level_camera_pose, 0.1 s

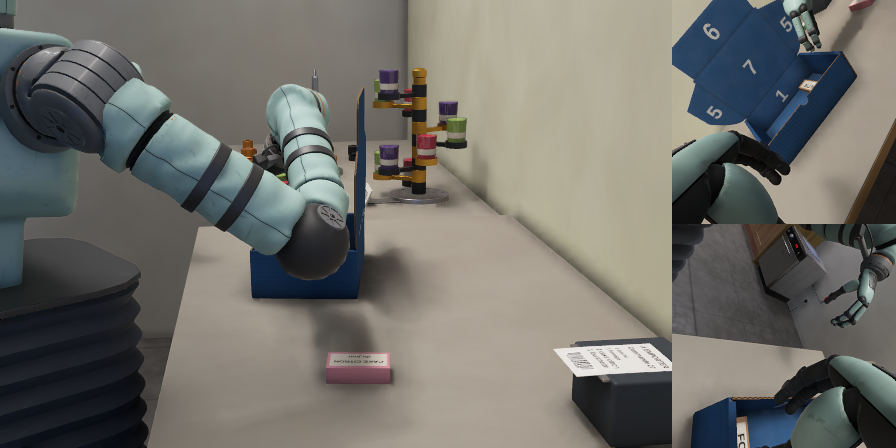R -110 333 1356, 10 99 9, -63 0 78, 42, tips 13 12 105, 18 66 105, 3 66 105. L -307 312 1595, 0 100 0, -98 0 21, 55, tips 12 -5 105, 17 -73 105, 4 -73 105. Base. Camera 464, 0 25 97, 100 2 0
R473583589510599509437500578042t500500500i500500500m500500500 L423578649500600500402500521055t500500500i500500500m500500500 B500500500

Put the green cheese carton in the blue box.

L423578649500600500402500521056m500501500 B497484520
